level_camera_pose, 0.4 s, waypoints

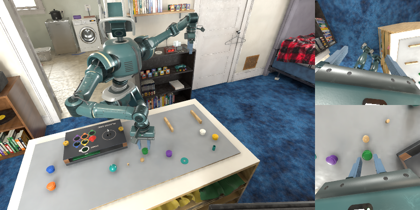R -81 659 562, 1 100 0, -100 1 8, 34. L 227 402 1247, 0 100 0, -3 0 -100, 110. Base. Camera 1573, -1 58 81, 100 2 0
R480665391501600500400501508034 L557600562500600500497500400110 B500500500

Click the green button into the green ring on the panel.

R480668391501600500400501508034
